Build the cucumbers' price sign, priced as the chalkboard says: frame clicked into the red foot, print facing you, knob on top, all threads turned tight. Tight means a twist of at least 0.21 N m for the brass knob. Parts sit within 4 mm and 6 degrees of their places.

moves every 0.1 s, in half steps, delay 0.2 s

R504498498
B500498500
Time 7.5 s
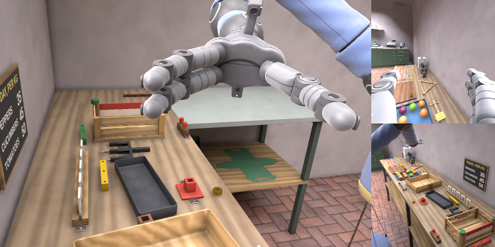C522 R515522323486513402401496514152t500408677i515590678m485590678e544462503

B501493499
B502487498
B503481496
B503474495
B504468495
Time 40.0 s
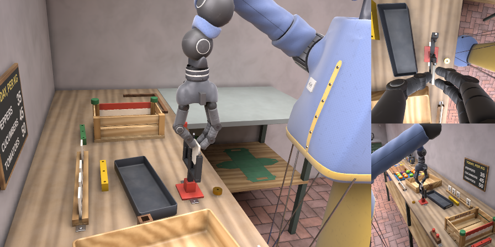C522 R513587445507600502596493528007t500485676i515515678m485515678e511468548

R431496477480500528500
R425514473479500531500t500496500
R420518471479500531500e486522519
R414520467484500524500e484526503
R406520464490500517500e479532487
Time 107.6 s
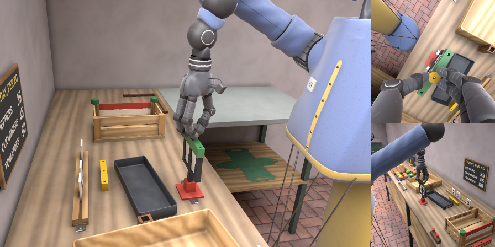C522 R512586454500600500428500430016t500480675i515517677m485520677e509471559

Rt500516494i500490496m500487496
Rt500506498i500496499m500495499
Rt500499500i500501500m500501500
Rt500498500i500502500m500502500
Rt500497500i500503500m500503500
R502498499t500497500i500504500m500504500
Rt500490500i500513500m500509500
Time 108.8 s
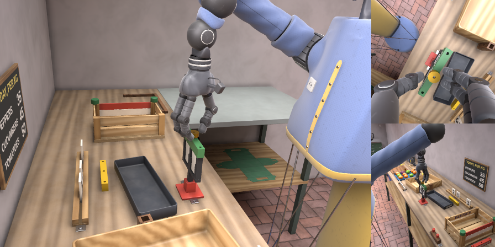C522 R512586454500600500426500432041t500467676i515532678m485530678e509472559

R504472498
R504448500499498503500
R508428503497494503500
R522418515495482509500e535452541
R535420526491466515500e543448564
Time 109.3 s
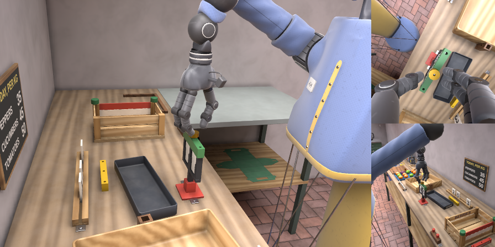C522 R512580454499600499427499432042t500467677i515532678m485532678e511467560

R545434533489458520500e540458578
R546452537488456523500e537470580
R545464533491456524500
R539468531492460523500
R531476521495470518500
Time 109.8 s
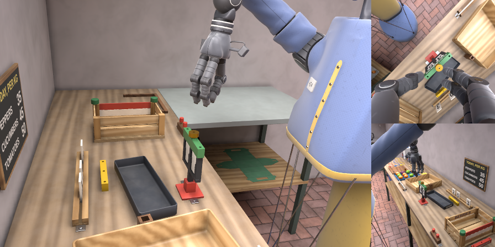C522 R521561461486598488452483414042t500467677i515532678m485532678e522455577

R521484513498482512500
R512492503500492504500
hold
R502498499500500500500
hold
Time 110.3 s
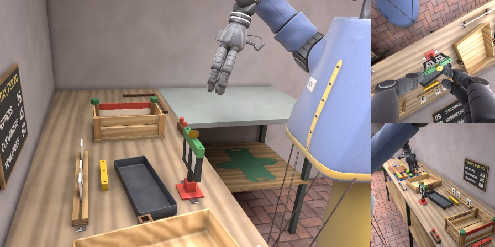C522 R527556467475595479478473406042t500467677i515532678m485532678e528451588

hold
hold
hold
hold
hold
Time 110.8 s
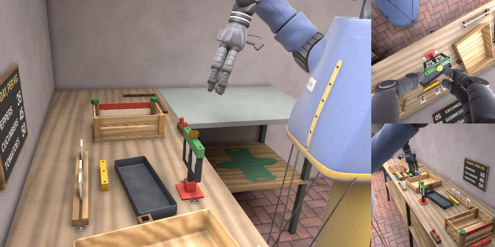C522 R527556467475595479478473406042t500467677i515532678m485532678e528452589

hold
hold
hold
hold
hold
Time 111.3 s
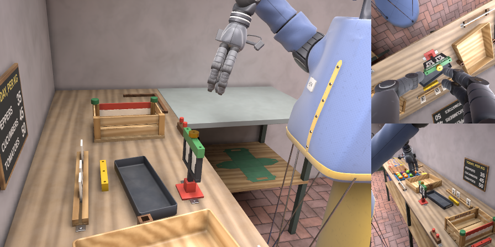C522 R527556467475595479478473406042t500467677i515532678m485532678e528452588

done
